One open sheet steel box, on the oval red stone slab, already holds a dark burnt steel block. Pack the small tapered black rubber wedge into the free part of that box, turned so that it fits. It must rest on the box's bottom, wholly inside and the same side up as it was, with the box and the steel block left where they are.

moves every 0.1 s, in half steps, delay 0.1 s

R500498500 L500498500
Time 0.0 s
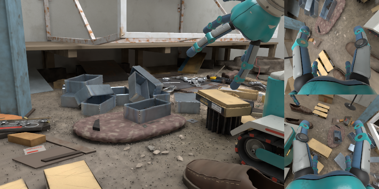C514 R582486478425546453471541587126t500427623i572500623m500572623r428500623e693465486 L537513372462571559589511544126t500573623i573500623m500427623r427500623e575429288

R501504498 L501504498e521508506
R501520498e500524496 L501518496498500499500e550522515
R501532498498500499500e500540496 L501530496e560534523
R500530500e500542500 L500528500e551534524
R499512502502500501500e499526502 L499516504501500503500e540526520
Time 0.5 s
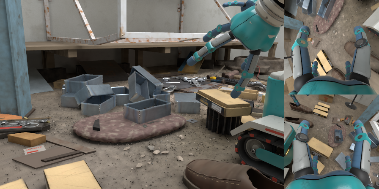C514 R582491478425546453471542586126t500427623i572500623m500572623r428500623e693469485 L537518371462572558589511544126t500573623i573500623m500427623r427500623e583433290

R499498502 L499502504e525514514
L499498502502500501500e513504505
hold
hold
L500498500
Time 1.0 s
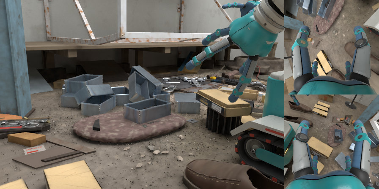C514 R582492478425546453471541587126t500427623i572500623m500572623r428500623e693473486 L537519372462571559589511544126t500573623i573500623m500427623r427500623e589437293

L488500508497504503500
L468506522491508507500
L446512539487512510500
L430516552482518514500
L419520559478520517500
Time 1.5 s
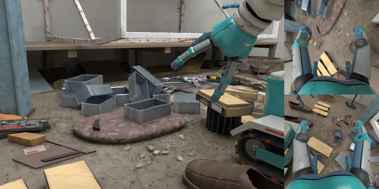C514 R582492478425546453471541587126t500427623i572500623m500572623r428500623e693473486 L528521378462573557591519537126t500573623i573500623m500427623r427500623e584443295

L418520561478520517500
L418522561478520517500
L417522560478520517500
L417522560478520517500e397544554
L418524561478520517500e398536559
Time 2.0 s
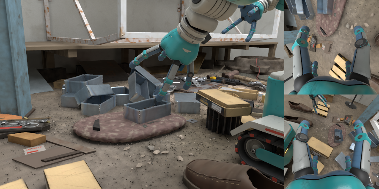C514 R582492478425546453471541587126t500427623i572500623m500572623r428500623e693473486 L506528394460577549591539513126t500573623i573500623m500427623r427500623e561461306

L418526561478520517500
L418526561478520517500
L421528559478520517500
L421530559478520517500
L422532558478520517500
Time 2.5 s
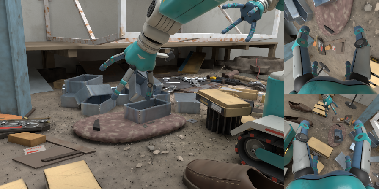C514 R582492478425546453471541587126t500427623i572500623m500572623r428500623e693473486 L483536410456580541584553487126t500573623i573500623m500427623r427500623e536469324

L422536558478520517500
L424540556478520517500
L427546555478520517500
L435548546482516512500
L452546535491510507500
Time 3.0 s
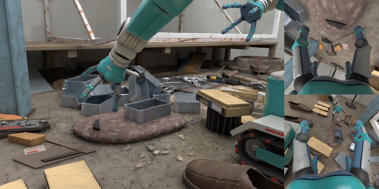C514 R582492478425546453471541587126t500427623i572500623m500572623r428500623e693473486 L463548425450580533570560461126t500573623i573500623m500427623r427500623e521471348

L470538521497504503500
L486530509
L495520502
L498510499
L500502500
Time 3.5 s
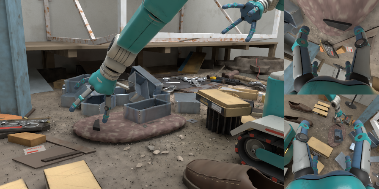C514 R582492478425546453471541587126t500427623i572500623m500572623r428500623e693473486 L457557429449580532567560457126t500573623i573500623m500427623r427500623e518472364

L500500500
hold
hold
hold
hold
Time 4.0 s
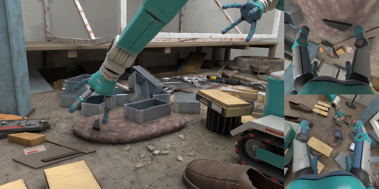C514 R582492478425546453471541587126t500427623i572500623m500572623r428500623e693473486 L457557430449580533567560457126t500573623i573500623m500427623r427500623e518472365

hold
L501494498
hold
hold
L500496500
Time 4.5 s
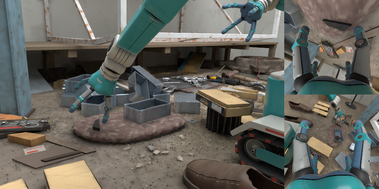C514 R582492478425546453471541587126t500427623i572500623m500572623r428500623e693473486 L457557429449580532568560457126t500573623i573500623m500427623r427500623e518472364

hold
hold
L500496500
Le519510507
Le531518510
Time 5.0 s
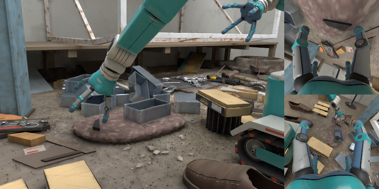C514 R582492478425546453471541587126t500427623i572500623m500572623r428500623e693473486 L457557429449580533567560457126t500573623i573500623m500427623r427500623e518472364

Le532520510
Le530518512
L500496500499500502500e530516516
L498496499e530514518
L494494504503500503500e521510517
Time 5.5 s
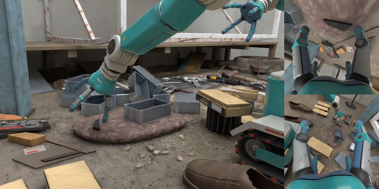C514 R582492478425546453471541587126t500427623i572500623m500572623r428500623e693472486 L457557429449580532567560457126t500573623i573500623m500427623r427500623e526477367

L489492513507502509500
L479490522511504517500
L468490528515506523500
L469496529517506524500
L474506522515506521500
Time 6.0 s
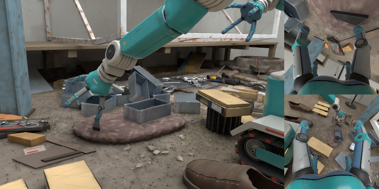C514 R582492478425546453471541587126t500427623i572500623m500572623r428500623e693473486 L452556434442571539559570460126t500573623i573500623m500427623r427500623e528477373

L479512509511504517500
L490512503506504513500
L509510505504502506500
L514504503
L512500496502500501500
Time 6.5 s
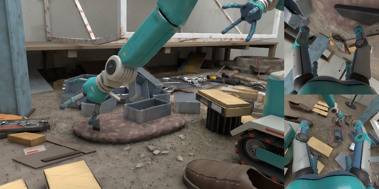C514 R582492478425546453471541587126t500427623i572500623m500572623r428500623e693473486 L449559437435559548547581465126t500573623i573500623m500427623r427500623e523471389

L509500493
L516498493
L527498491
L539498489
L540496492
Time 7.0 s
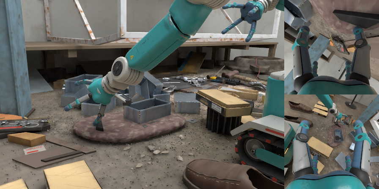C514 R582492478425546453471541587126t500427623i572500623m500572623r428500623e693473486 L453559436434558548547581465126t500571624i573500623m500427623r427500623e530476382

L541496494t500502499
L539496498t500502499
L540496503
L538496506
L528492505
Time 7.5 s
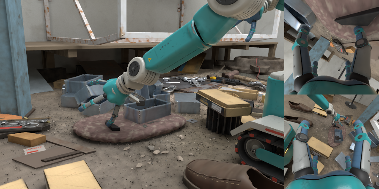C514 R582492478425546453471541587126t500427623i572500623m500572623r428500623e693473486 L464559435435558548547581465126t500573623i573500623m500427623r427500623e543482376

L513480501
L502464501
L500452500
L500456500e501502464
L500476500e495500479
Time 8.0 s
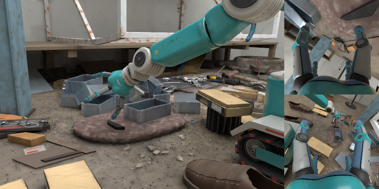C514 R582492478425546453471541587126t500427623i572500623m500572623r428500623e693473486 L467553436434558548547581465126t500573623i573500623m500427623r427500623e549484370

Le498500495
hold
hold
Lt500498500i498500500m500487493r502500500
Lt500484505i485500504m500486492r515500504
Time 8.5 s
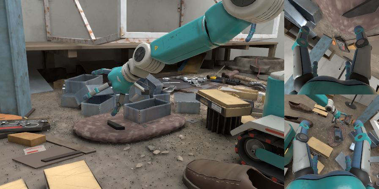C514 R582492478425546453471541587126t500427623i572500623m500572623r428500623e693473486 L467550436434558548547581465126t500573623i573500623m500427623r427500623e549484368

Lt500476507i485500505m500486492r515500505
Lt500476506i484500504m500487491r516500504
Lt500472501i484500502m500487490r516500502
Lt500469497i484500502r516500502
Lt500470494i484500501r516500501
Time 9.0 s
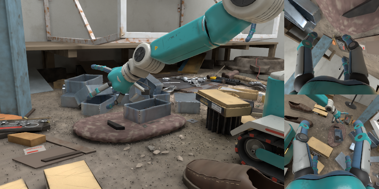C514 R582492478425546453471541587126t500427623i572500623m500572623r428500623e693473486 L467550436434558548547581465121t500540629i552500628m500406610r448500628e549484368

Lt500472490i484500500r516500500
Lt500474485i487500499r513500499
Lt500476482i490500498m500499499r510500498
Lt500479479i493500498r507500498
Lt500484483i494500498r506500498
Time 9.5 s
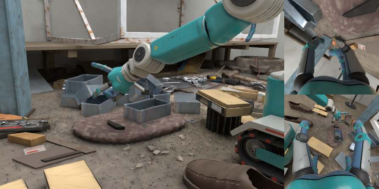C514 R582492478425546453471541587126t500427623i572500623m500572623r428500623e693473486 L467550436434558548547581465081t500496610i532500628m500402607r468500628e549484368

L502498501499500497500t500487487i494500498r506500498
L504506501496500494500t500489490i495500498r505500498
L506514500494500489500t500492492i496500498r504500498
L512524502488502482500t500496492i497500498r503500498
L514530501484502481500t500499493
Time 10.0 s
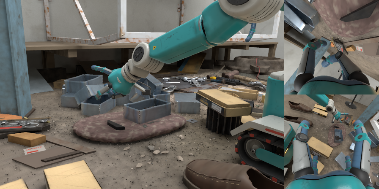C514 R582492478425546453471541587126t500427623i572500623m500572623r428500623e693473486 L468553436438564546552577462062t500477591i525500625m500402606r475500625e547484368

L514534501483502478500
L514534501485500479500t500500496
L512528502486500482500
L511522500489500485500
L506514500492502488500
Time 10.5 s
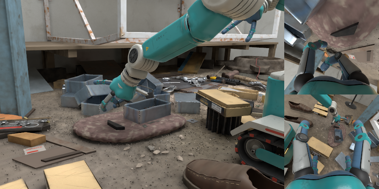C514 R582492478425546453471541587126t500427623i572500623m500572623r428500623e693473486 L472562436452580536564560452062t500477584i523500623m500402606r477500623e540482371

L504508500495502492500t500500501
L502502501497500497500
hold
Lt500500501
L500498500
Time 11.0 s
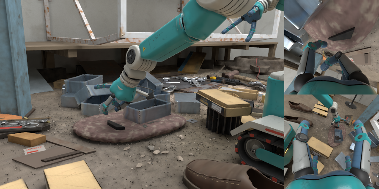C514 R582492478425546453471541587126t500427623i572500623m500572623r428500623e693473486 L473565436456583533566555449062t500477584i523500623m500402606r477500623e537481374

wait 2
Lt500500499
hold
L500498500
L502506501500506500500
L501516503500512500500
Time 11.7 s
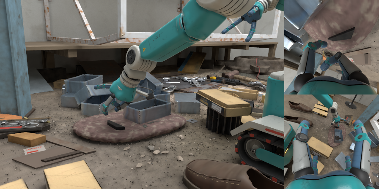C514 R582492478425546453471541587126t500427623i572500623m500572623r428500623e693473486 L473565436456583533566555450062t500477584i523500623m500402606r477500623e537481374

L499526502500518500500t500500501
L499532502500520500500
L500530500500518500500
L500520500500514500500
L499514497500510500500
